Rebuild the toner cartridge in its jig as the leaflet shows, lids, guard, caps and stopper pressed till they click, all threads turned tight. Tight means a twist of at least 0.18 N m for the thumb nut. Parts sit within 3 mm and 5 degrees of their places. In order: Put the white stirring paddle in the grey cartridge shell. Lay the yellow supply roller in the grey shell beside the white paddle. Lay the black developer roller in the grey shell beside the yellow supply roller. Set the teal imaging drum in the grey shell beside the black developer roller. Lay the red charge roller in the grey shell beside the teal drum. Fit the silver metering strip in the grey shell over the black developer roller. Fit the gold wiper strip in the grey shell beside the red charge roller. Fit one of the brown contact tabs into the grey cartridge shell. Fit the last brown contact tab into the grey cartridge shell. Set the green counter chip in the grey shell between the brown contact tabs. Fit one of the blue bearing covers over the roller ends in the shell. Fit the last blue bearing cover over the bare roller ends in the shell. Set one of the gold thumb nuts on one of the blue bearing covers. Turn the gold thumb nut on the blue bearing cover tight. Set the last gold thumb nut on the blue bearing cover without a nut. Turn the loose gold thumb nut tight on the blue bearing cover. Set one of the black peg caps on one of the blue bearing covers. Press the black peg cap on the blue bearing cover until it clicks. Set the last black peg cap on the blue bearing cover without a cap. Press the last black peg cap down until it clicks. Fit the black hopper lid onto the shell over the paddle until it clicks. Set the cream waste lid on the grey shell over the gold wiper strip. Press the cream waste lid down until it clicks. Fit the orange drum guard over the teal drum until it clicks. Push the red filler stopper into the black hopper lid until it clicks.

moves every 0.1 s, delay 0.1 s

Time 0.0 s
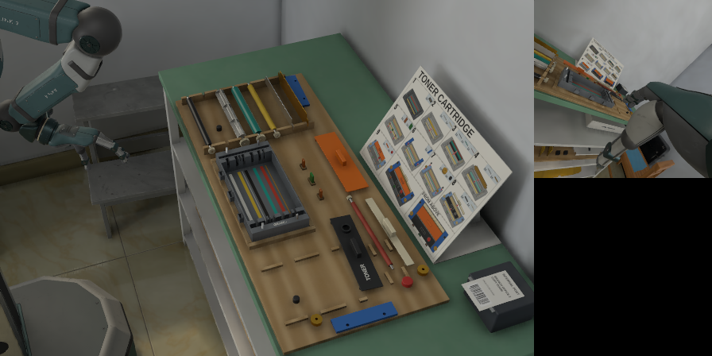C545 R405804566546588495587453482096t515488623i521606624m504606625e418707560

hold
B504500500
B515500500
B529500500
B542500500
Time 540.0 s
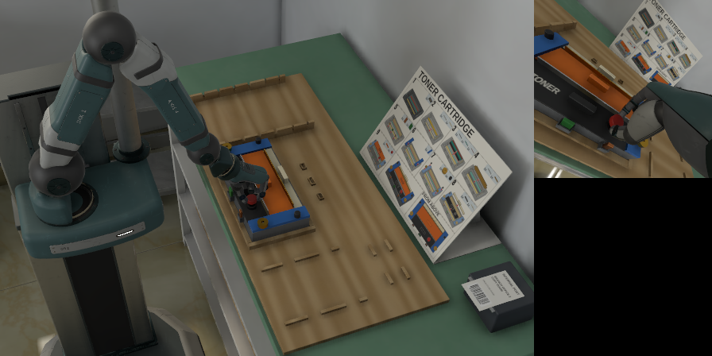C545 R493827557498600502597502524008t516531624i516564625m507545563e430695535

R500504499
R500504499
hold
R500503500
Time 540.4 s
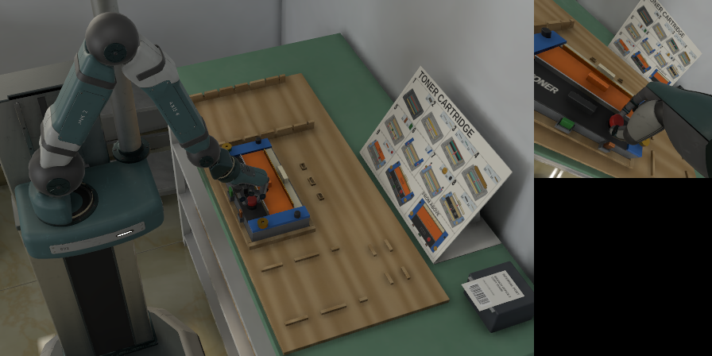C545 R493828557498600503598501522008t516531624i516564625m507545563e431696536

Rt501521493
hold
hold
hold
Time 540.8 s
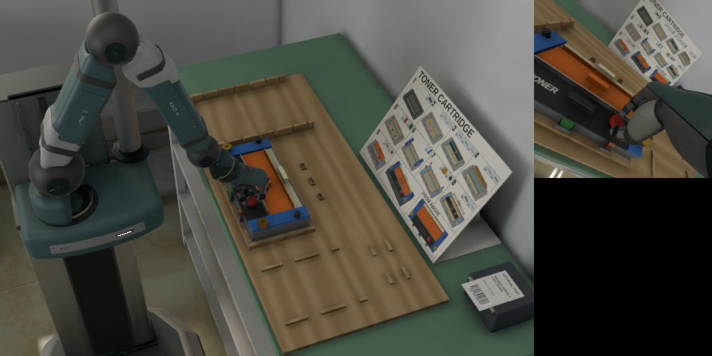C545 R493828557498600503598501522008t516531624i516564625m507545563e431696536

hold
R500502500
R500501501
R500501500
R501500499
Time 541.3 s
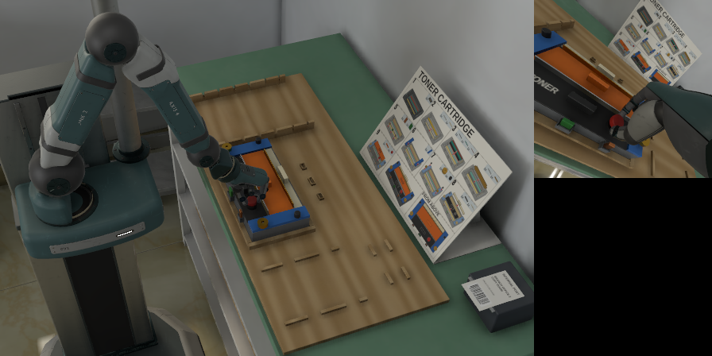C545 R493828557498600503598501522008t515531624i516564625m507545563e431695536

R501501498
R499500498
R498499499
R499500500
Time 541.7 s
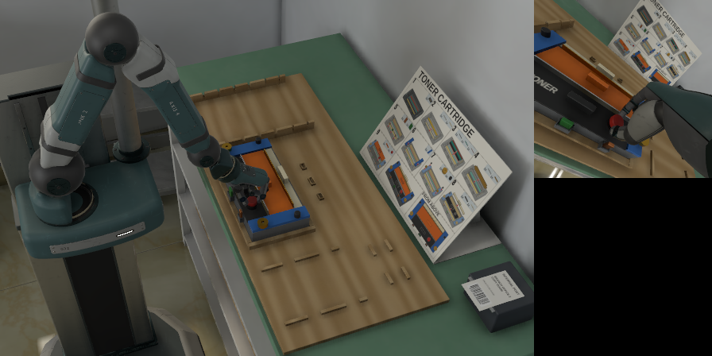C545 R493828557498600503598501522008t515531624i516564625m507545563e431695535

R500502500
R500503500
R500503500
R500503500
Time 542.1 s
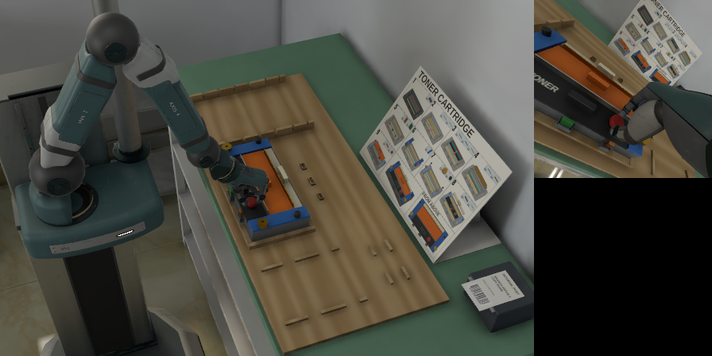C545 R493828557498600503598501522008t515531624i516564625m507545563e431696536

R500503500
R500503500
R500504500499500501500
R500504499
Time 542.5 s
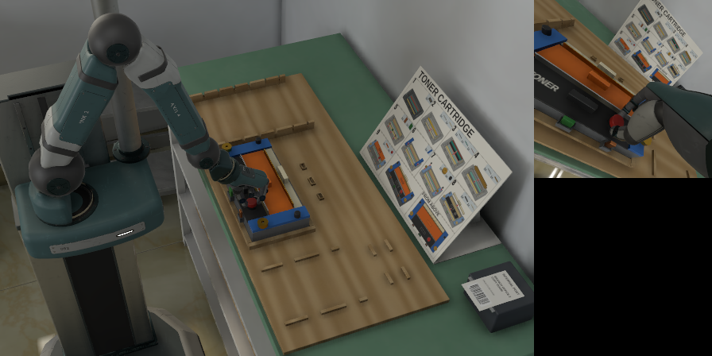C545 R493829557498600503598501522008t515531624i516564625m507545563e432696536

hold
hold
R499503500500500501500
hold
hold
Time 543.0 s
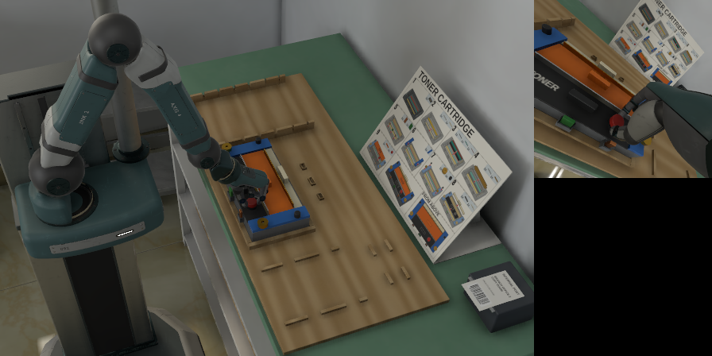C545 R493829557497600502597502522008t515531624i516564625m507545563e432696536

R500500500500500500500
hold
hold
hold
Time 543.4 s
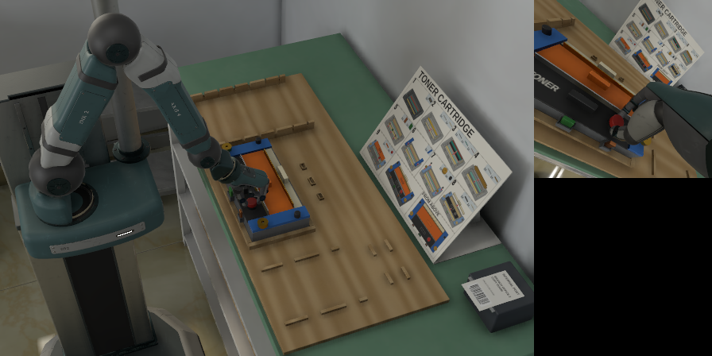C545 R493829557497600502597502522008t515531624i516564625m507545563e432696536

hold
R500503500
R500505500
R500506500
R500508500
R500509500
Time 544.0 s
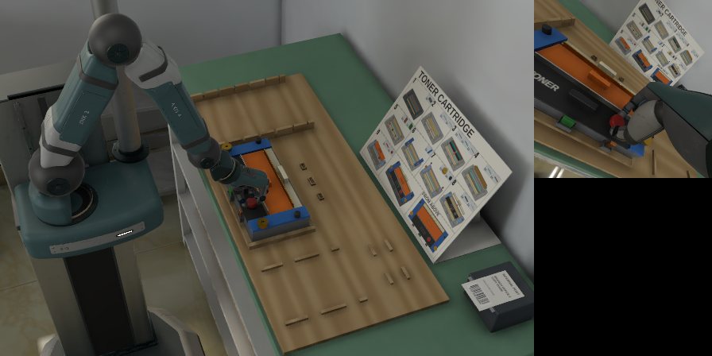C545 R493829557497600503597502522008t515531624i516564625m507545563e432696536

R500510500
hold
hold
R500509500
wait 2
R499504500
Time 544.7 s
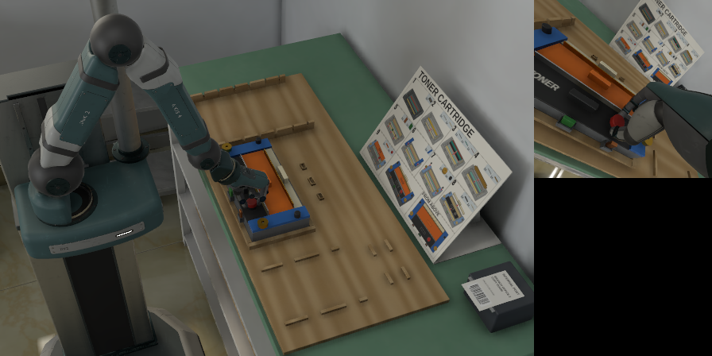C545 R493830557498600503597502522009t515530624i516563624m507545563e433697536

R499499499t502517495i502485496
R500499499t501506499i501495499
Rt500499500i500501500
Rt500497500i500503500
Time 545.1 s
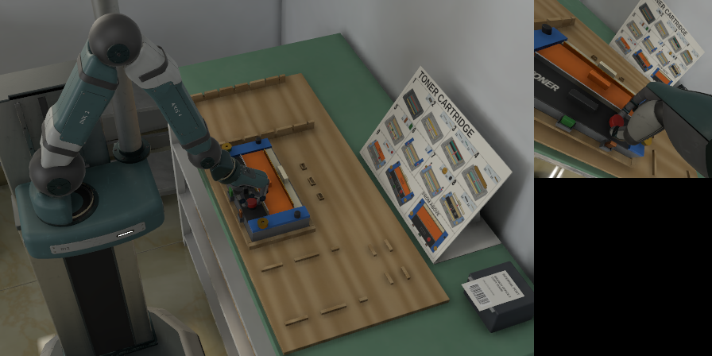C545 R493829557497600502597502522009t515530624i516564625m507545563e432696536

Rt500496500i500503500
hold
Rt500496500m500500501
Rm500499505
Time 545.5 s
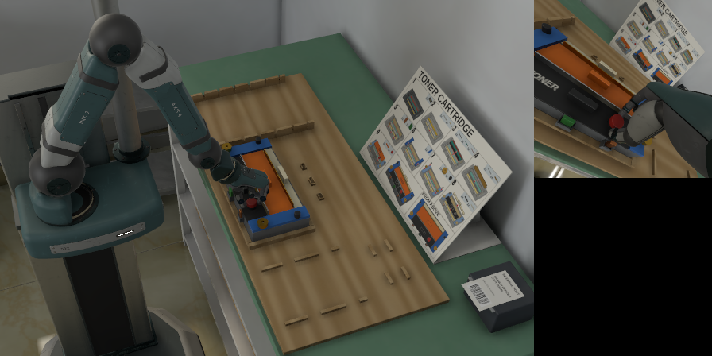C545 R493830557497600502597503522015t515526624i516568625m507545563e432696536

Ri499502500m500499506
Rm500500506
Rt500499500m500500506
Ri500501500m500500505
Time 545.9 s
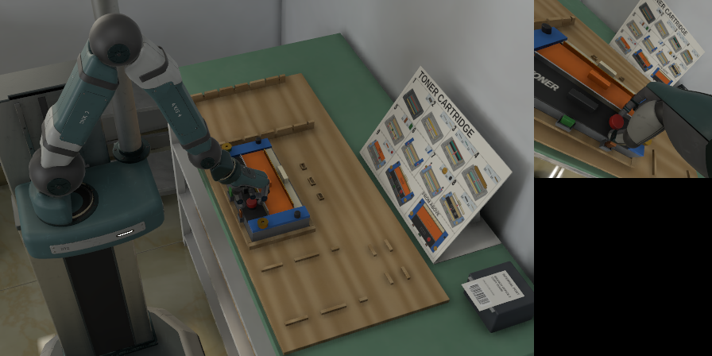C545 R493830557497600502597503522018t515524624i515569625m507544569e432696536

hold
hold
Rm499500501
R500497500t500487500i500513500
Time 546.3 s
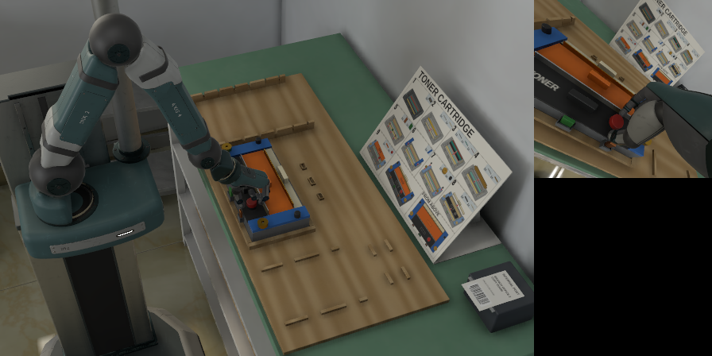C545 R493830557497600502597502522019t515523624i515570625m507544573e432696536

R500491500t500486500i500514500m500500501
R499482500
R498473500i499507500
R495464498i500502500
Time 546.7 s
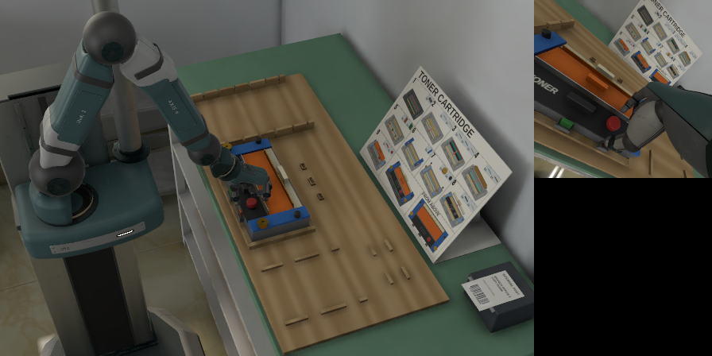C545 R493826557497600502597502522037t515511624i515583625m506544574e428694535

R490457496
R489459496i500499500
R491467497
R495479498
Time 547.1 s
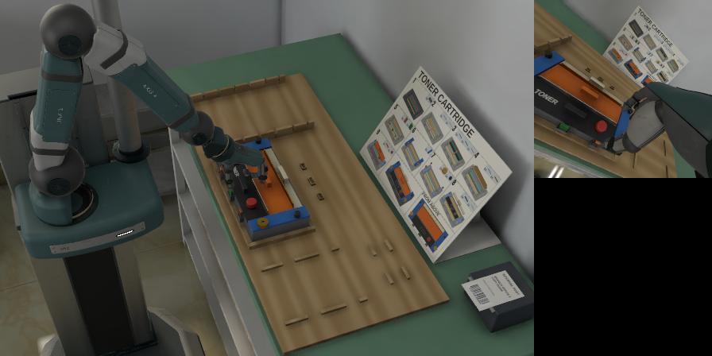C545 R490809556497600502598502522040t515509624i515585625m506544574e410687530

hold
hold
R500500500
R499500500
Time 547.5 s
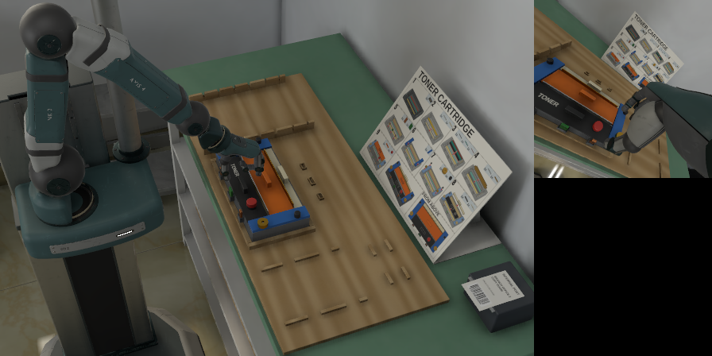C545 R489803555497600502598502522040t515509624i515584625m506544574e404686528

hold
hold
hold
hold
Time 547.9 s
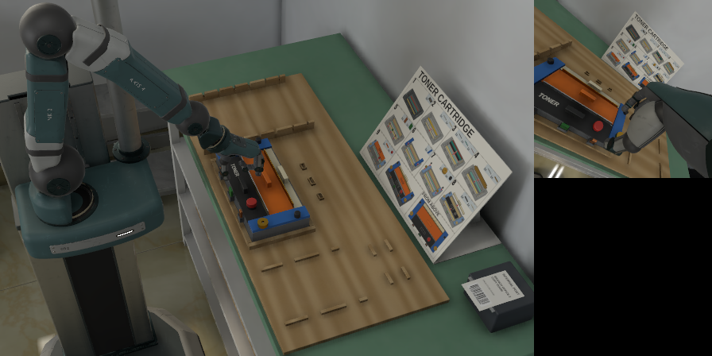C545 R489803555497600502598502522040t515509624i515584625m506544574e404686528

hold
hold
hold
hold
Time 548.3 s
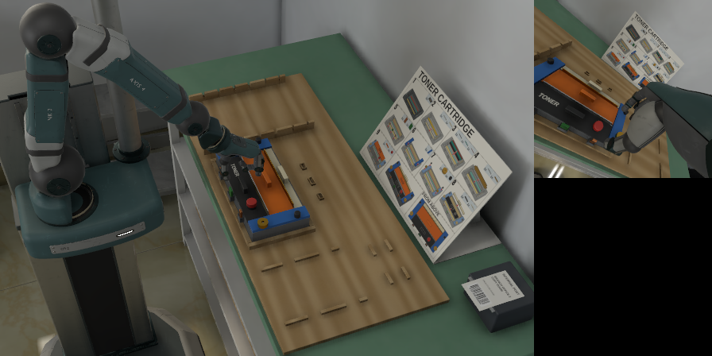C545 R489803555497600502598502522040t515509624i515584625m506544574e404686528

hold
hold
hold
hold
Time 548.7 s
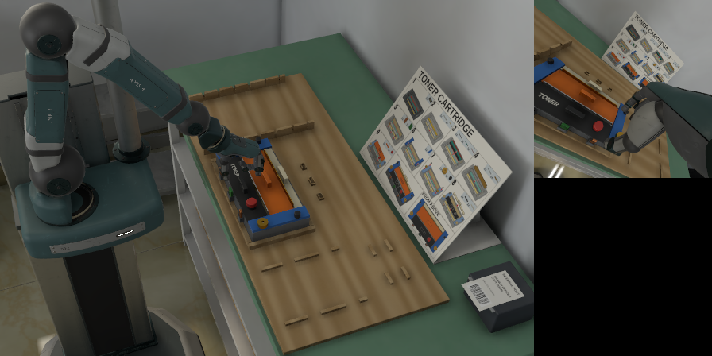C545 R489803555497600502598502522040t515509624i515584625m506544574e404686528

done
